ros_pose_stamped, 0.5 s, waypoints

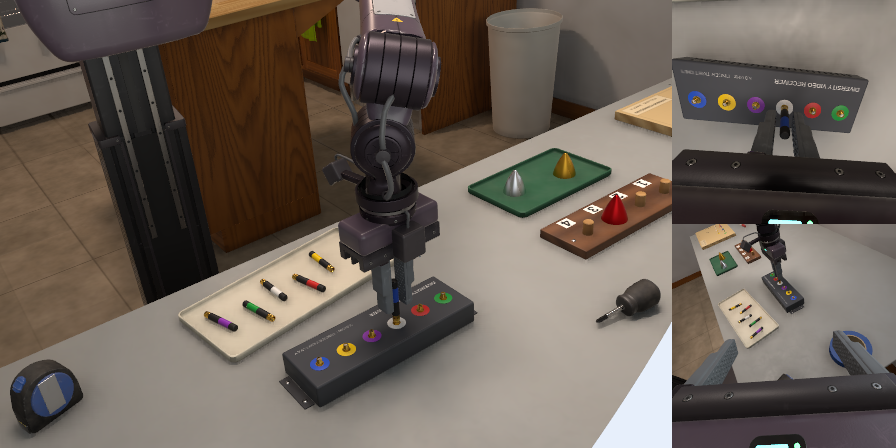R 496 -283 1075, 21 83 -52, 95 -31 -10, 110. L 595 149 873, 0 0 -100, -15 99 0, 18. Camera 1208 -175 1383, -80 34 -50, 44 89 -11
right_pose: {position: {x: 0.4955, y: -0.2831, z: 1.0752}, orientation: {x: -0.721, y: -0.492, z: -0.367, w: 0.323}}
right_gripper: {position: 0.1100}
left_pose: {position: {x: 0.5949, y: 0.1490, z: 0.8725}, orientation: {x: 0.074, y: -0.997, z: 0.000, w: 0.002}}
left_gripper: {position: 0.0179}

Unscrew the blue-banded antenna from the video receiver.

right_pose: {position: {x: 0.4954, y: -0.2830, z: 1.0754}, orientation: {x: -0.721, y: -0.492, z: -0.367, w: 0.322}}
left_pose: {position: {x: 0.5941, y: 0.1503, z: 0.8725}, orientation: {x: -0.380, y: -0.925, z: 0.002, w: 0.000}}
